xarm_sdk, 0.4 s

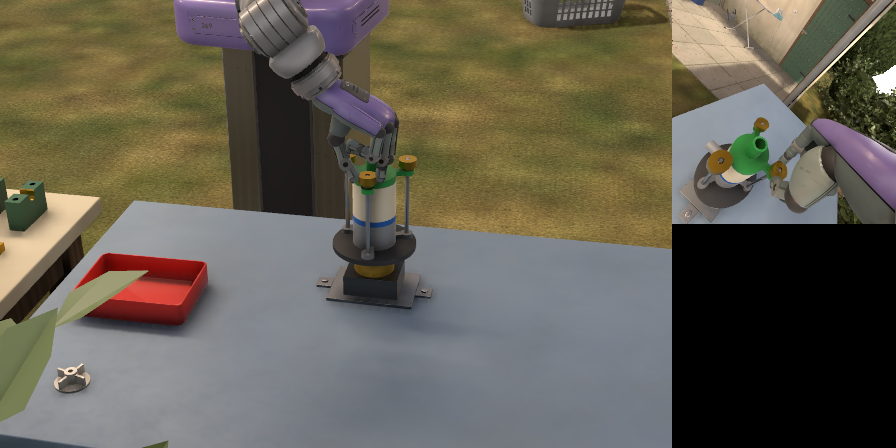R 605 409 1003, 1 0 -100, -24 97 -1, 2, tips 14 31 121, 15 64 122, 6 33 79, -8 30 72, -17 30 62. Base. Camera 1735 777 1561, -83 -30 -47, -33 94 -2
arm.set_servo_cartesian([605.5, 409.1, 1003.0, -179.7, 0.4, -166.2])
arm.set_gripper_position(22)
arm.move_thumb(14.1, 31.3, 121.2)
arm.move_index(15.4, 64.2, 122.4)
arm.move_middle(6.4, 33.1, 78.9)
arm.move_ring(-8.4, 29.6, 72.1)
arm.move_little(-16.5, 30.4, 62.5)
base.move(0.0, 0.0, 0.0)

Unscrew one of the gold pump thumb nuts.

arm.set_servo_cartesian([605.5, 409.5, 1003.5, -180.2, -0.1, -114.5])
arm.set_gripper_position(0)
arm.move_thumb(17.2, 44.5, 116.0)
arm.move_index(17.4, 49.3, 118.4)
arm.move_middle(6.4, 31.9, 73.8)
arm.move_ring(-8.3, 28.3, 67.1)
arm.move_little(-15.5, 30.0, 59.7)
base.move(0.1, -0.2, 0.0)
